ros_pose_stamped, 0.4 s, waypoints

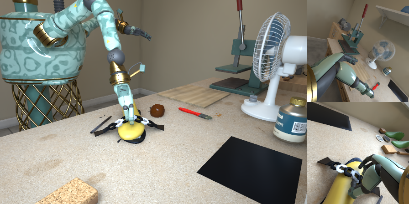R 394 -407 42, 19 22 -96, 9 -97 -21, 26, tips 12 12 91, 14 64 92, 5 36 58. L 417 87 291, 37 -88 -30, -88 -43 19, 81, tips 13 10 103, 18 -89 104, 3 -89 105. Camera 419 -1004 307, 6 94 -32, 100 -5 4
right_pose: {position: {x: 0.3938, y: -0.4066, z: 0.0417}, orientation: {x: -0.989, y: -0.032, z: -0.098, w: 0.108}}
right_gripper: {position: 0.0259}
right_thumb: {thumb_x: 0.0122, thumb_y: 0.0116, thumb_z: 0.0907}
right_index: {index_x: 0.0140, index_y: 0.0640, index_z: 0.0917}
right_middle: {middle_x: 0.0050, middle_y: 0.0361, middle_z: 0.0579}
left_pose: {position: {x: 0.4172, y: 0.0871, z: 0.2911}, orientation: {x: 0.711, y: -0.377, z: 0.458, w: 0.378}}
left_gripper: {position: 0.0806}
left_thumb: {thumb_x: 0.0127, thumb_y: 0.0103, thumb_z: 0.1033}
left_index: {index_x: 0.0178, index_y: -0.0890, index_z: 0.1043}
left_middle: {middle_x: 0.0034, middle_y: -0.0895, middle_z: 0.1053}

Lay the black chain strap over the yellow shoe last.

right_pose: {position: {x: 0.3947, y: -0.4037, z: 0.0666}, orientation: {x: -0.989, y: -0.033, z: -0.101, w: 0.106}}
right_gripper: {position: 0.0269}
right_thumb: {thumb_x: 0.0127, thumb_y: 0.0108, thumb_z: 0.0908}
right_index: {index_x: 0.0135, index_y: 0.0631, index_z: 0.0908}
right_middle: {middle_x: 0.0050, middle_y: 0.0361, middle_z: 0.0619}
left_pose: {position: {x: 0.4185, y: 0.0887, z: 0.2905}, orientation: {x: 0.711, y: -0.377, z: 0.459, w: 0.378}}
